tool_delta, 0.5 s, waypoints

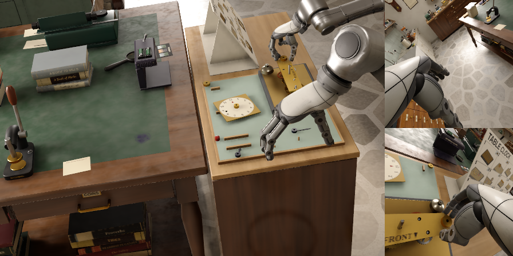R 194 1074 1787, 1 100 0, -86 1 50, 35, tips 14 25 134, 26 76 136, 7 76 136, -11 45 65. L 119 737 891, 0 100 0, 100 0 10, 104, tips 9 10 133, 25 -112 135, 6 -113 135, -11 -113 131. Base. Camera 1172, -8 60 79, 99 13 0

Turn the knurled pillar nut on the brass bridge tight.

R500501500498501396501t500500500i500500500m500501500r500499506 L500499500
